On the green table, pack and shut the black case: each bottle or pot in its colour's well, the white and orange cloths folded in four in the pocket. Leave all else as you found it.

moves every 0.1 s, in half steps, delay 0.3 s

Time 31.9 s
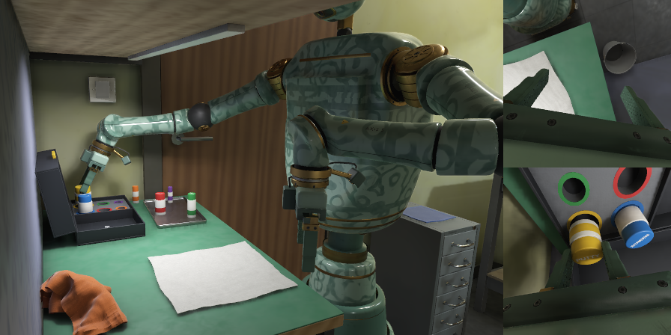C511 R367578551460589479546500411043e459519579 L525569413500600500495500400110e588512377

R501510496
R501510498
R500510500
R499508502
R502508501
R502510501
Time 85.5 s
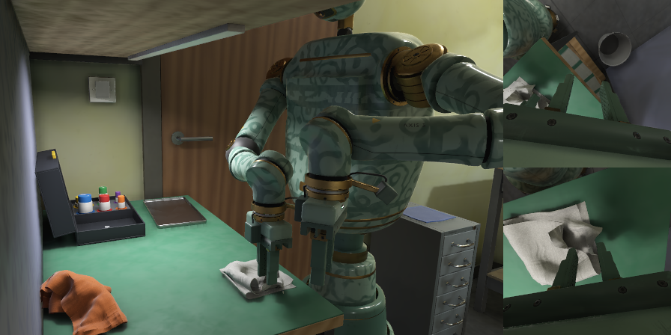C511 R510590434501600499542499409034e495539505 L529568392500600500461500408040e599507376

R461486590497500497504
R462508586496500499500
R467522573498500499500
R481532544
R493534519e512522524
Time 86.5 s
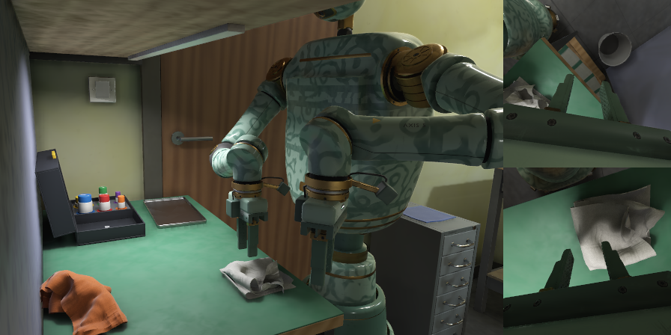C511 R499587457502600496542495410044e482546529 L529568392500600500461500408040e599507376

R503514499
R501528496
R502536494
R504538495
R503532497498500499500
R500524500
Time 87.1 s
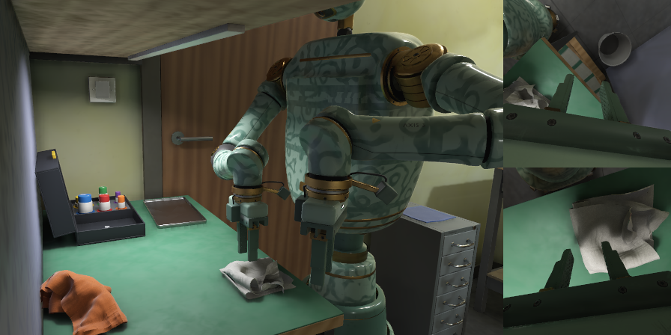C511 R499590457502600496543496410044e483547529 L529568392500600500461500408040e599507376

hold
R499504502
hold
hold
R501504496500500500490
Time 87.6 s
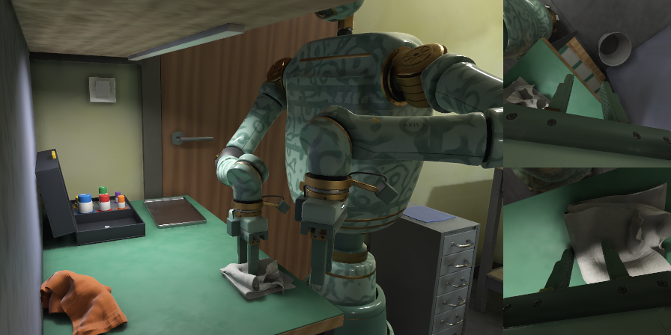C511 R500597456502600495543495410044e486549529 L529568392500600500461500408040e599507376

R503504493500500500480
R506504491
R506504491502502501490
R506504491
R506506491500500500493
R506506490
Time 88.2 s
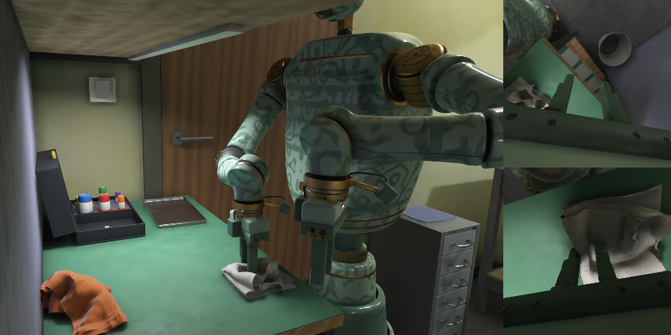C511 R500597454502600495543494410015e487549528 L529568392500600500461500408040e599507376

R504506489500500500497
R503506488
R501506492
R500506494
R500504494
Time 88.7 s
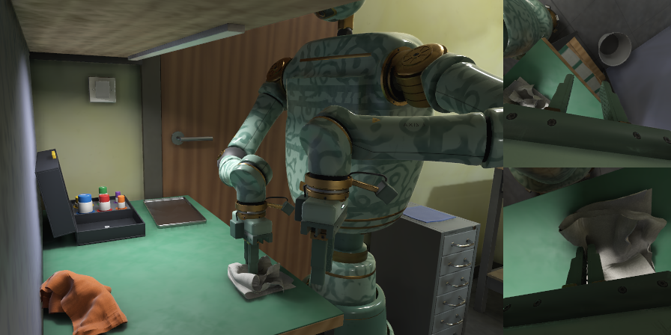C511 R502597452503600496542495410004e488548525 L529568392500600500461500408040e599507376

R502504494
R502502494
R502494494
R502482494
R505468493
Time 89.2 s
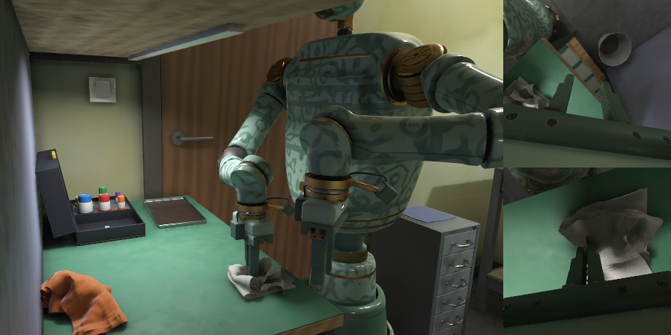C511 R502597451502600496542495410004e488548524 L529568392500600500461500408040e599507376

R505460493
R502464494
R501474496
R503486499
hold
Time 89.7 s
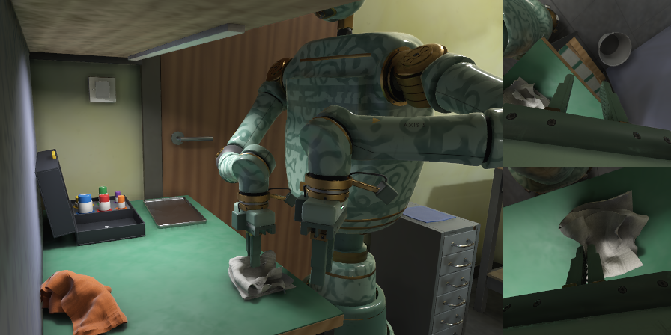C511 R503590449502600495542495410004e487546522 L529568392500600500461500408040e599507376

hold
R500500500
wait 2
R495482502
R490462505
R484438507
R477420510
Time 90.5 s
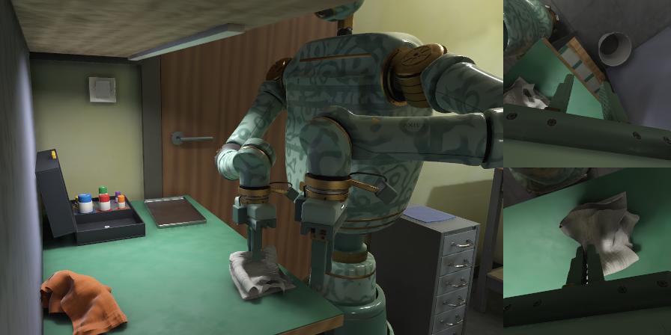C511 R503588449502600496542495410004e487545521 L529568392500600500461500408040e599507376

R464412514e448450497
R450418519e435436507
R430436526502498501500e431434522
R414458533e445452536
R406478536503500499500e464476544
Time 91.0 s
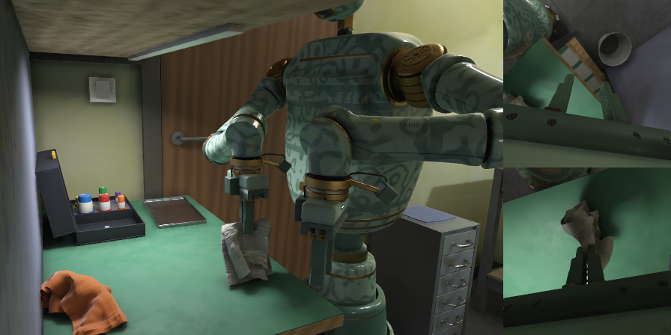C511 R497570451502600495542495410004e477536520 L529568392500600500461500408040e599507376

R402490537502500501500e474490546
R402496537502498501500e480496541
R402496537504498501500e484496537
R402496537e486494531
R402496537501500503500e489494528 L497500501499498502503
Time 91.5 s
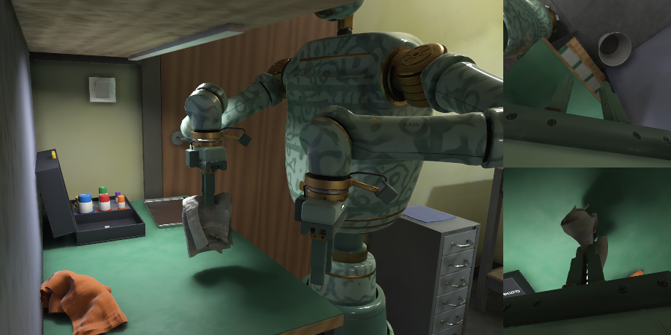C511 R474560459502600496543496410004e463526530 L529568392500600500461500408040e599507376

R402496537501500503500e491494522 L483500506
R403496535e492494514 L463498511501498503504
R400498536501498503500e493492508 L438500516500496506500
R402498537e492490503 L416500523499496508505
R406500543503500503500e494490504 L402500526499494508500
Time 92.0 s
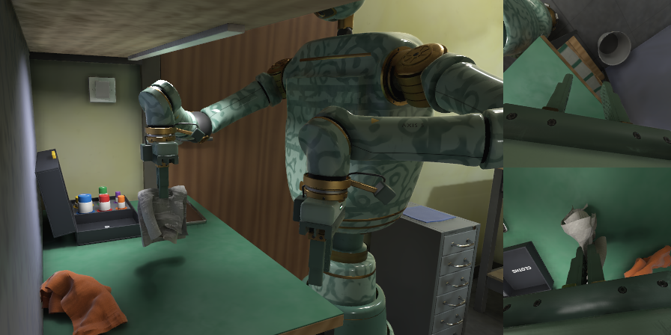C511 R447559469501600498544498410004e460524538 L527568392499600500461500408043e598508376

R412506549 L397500526499494508505
R425512559 L395498527498494510500
R440520565 L397498528498494510506e416528529
R454526568 L399498527498494510500
R462528569 L397500526497494512505
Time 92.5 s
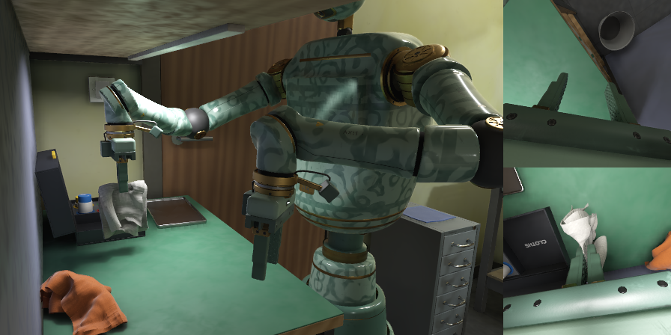C511 R421559481501600500545500411004e458522540 L504569398493600500466497406057e577516378

R465530568 L397500526497494512500
R466534566 L397498526498494510505
R470536559 L397498526498494510500
R475538553 L397500526497494512505
R477540547 L402500526497494512500
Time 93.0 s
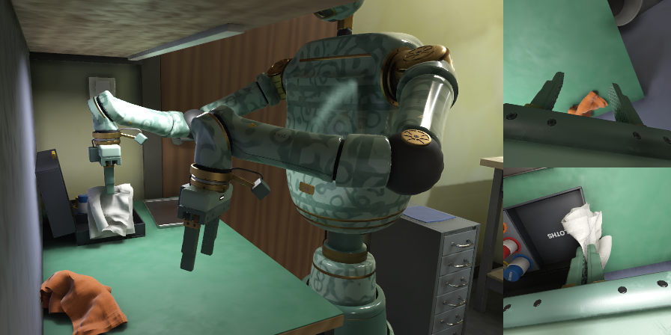C511 R407567499500600500545500411004e457524550 L475569405485599498471493404068e554521388

R479542541 L411498523498494510500
R482544536 L431498516499496508500
R486546529 L455500510
R491546522 L477498504499498504500
R493546517 L496498500499498504503
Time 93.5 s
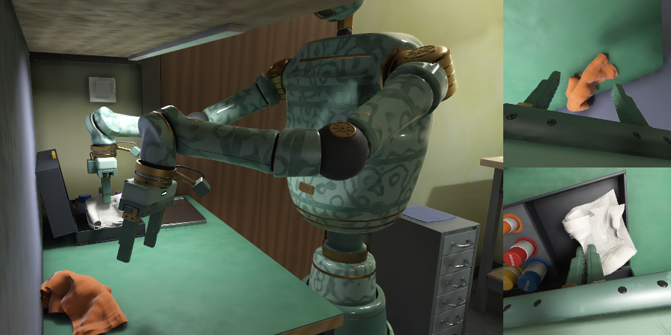C511 R400578514500600500545500411004e458526556 L448569412477597495478490403078e532519404

R496542511
R496532509499498502517
R492514514
R489498522500500500506
R489480523
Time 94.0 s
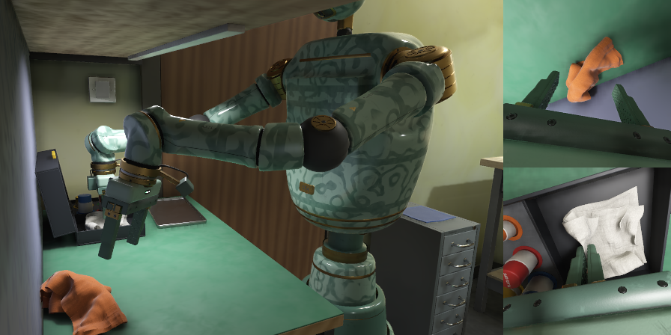C511 R397591520501600500545500410004e459528555 L442568414474596494479489403081e528517408

R489466522502500501506
R492450514
R497440507500500500503
R500450504
R500466504
